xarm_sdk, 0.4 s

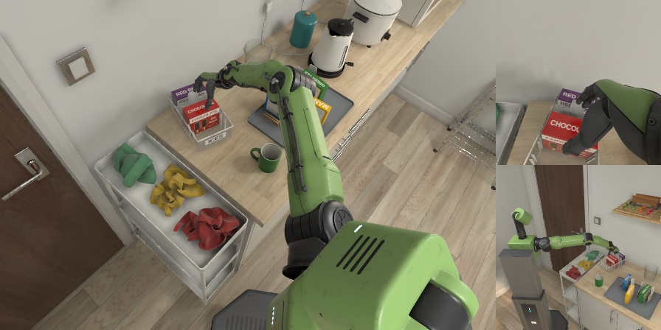R 412 -732 172, 28 20 -94, 55 -84 -2, 77, tips 15 0 125, 24 93 125, 6 92 126, -10 40 66. Base. Camera 231 51 1049, -2 -52 -85, -99 -13 10
arm.set_servo_cartesian([412.2, -732.5, 171.7, -179.1, -20.0, 33.0])
arm.set_gripper_position(684)
arm.move_thumb(14.6, 0.4, 124.7)
arm.move_index(23.8, 92.7, 125.4)
arm.move_middle(6.5, 92.5, 125.5)
arm.move_ring(-9.9, 40.3, 65.8)
base.move(0.0, 0.0, 0.0)

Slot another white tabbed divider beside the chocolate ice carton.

arm.set_servo_cartesian([383.0, -722.7, 182.8, -179.4, -20.6, 48.3])
arm.set_gripper_position(685)
arm.move_thumb(14.4, -0.3, 124.0)
arm.move_middle(6.4, 92.3, 125.5)
arm.move_ring(-9.9, 40.3, 65.9)
